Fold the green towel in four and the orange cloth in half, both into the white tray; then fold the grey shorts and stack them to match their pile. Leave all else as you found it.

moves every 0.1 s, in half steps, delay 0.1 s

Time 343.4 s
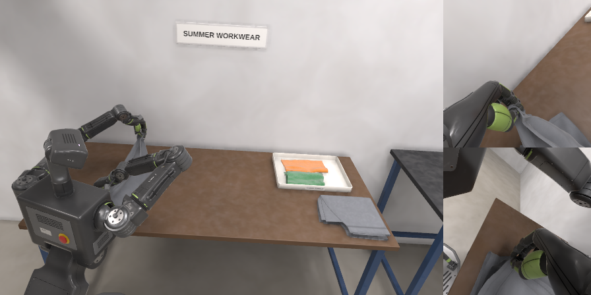C531 R375761545490599503405489529000t516543623i522557625m504555624r488552621l472553610e468683518 L404730642510599502463506407000t510447617i521444625m503441626r487449622l473447609e328711582

hold
hold
hold
hold
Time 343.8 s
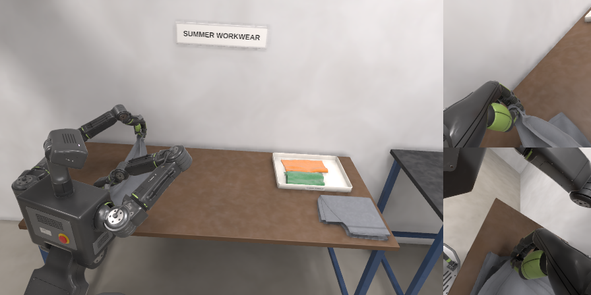C531 R375761545490599503405489529000t516543623i522557625m504555624r488552621l472553610e468683518 L404730642510599502463506407000t510447617i521444625m503441626r487449622l473447609e328711582

hold
hold
hold
hold
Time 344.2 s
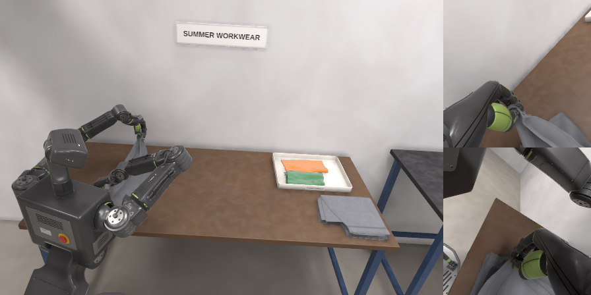C531 R375761545490599503405489529000t516543623i522557625m504555624r488552621l472553610e468683518 L404730642510599502463506407000t510447617i521444625m503441626r487449622l473447609e328711582

hold
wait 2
R499498496500498500500 L515498497
R499500496 L530498497500500498500
R499500496500496500500 L540496495
